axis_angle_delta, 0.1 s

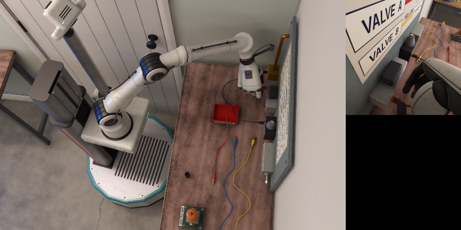R 728 343 100, 30 25 -92, 17 -96 -21, 11, tips 24 44 155, 25 90 157, 9 62 105, -14 57 93, -30 54 83. Base. Camera 727 -517 1739, -21 34 -92, 95 29 -11

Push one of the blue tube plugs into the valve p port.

position: -0.9 -2.5 2.6; rotation: 0.19 0.34 0.92 4.1; thumb: 0.0 0.0 0.0; index: 0.0 0.0 0.0; middle: 0.0 0.1 -0.1; ring: 0.0 0.0 0.0; little: 0.0 0.1 0.1
